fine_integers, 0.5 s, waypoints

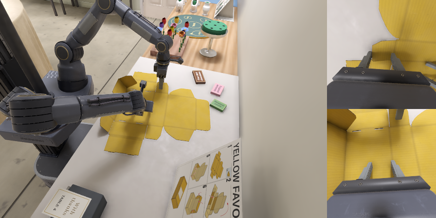R 501 -28 18, 1 62 -78, 100 -1 0, 54. L 567 155 30, 0 -8 -100, -1 -100 8, 56. Base. Camera 633 -645 686, -4 68 -73, 99 11 6
50083,-2752,1828,-18421,-18302,-6427,5420,56725,15464,3030,30621,-112,-2,5601,0,0,0

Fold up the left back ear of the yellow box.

49858,-2663,1087,-18362,-18393,-6284,5483,56681,11696,7259,30549,-139,5,5516,7,8,1
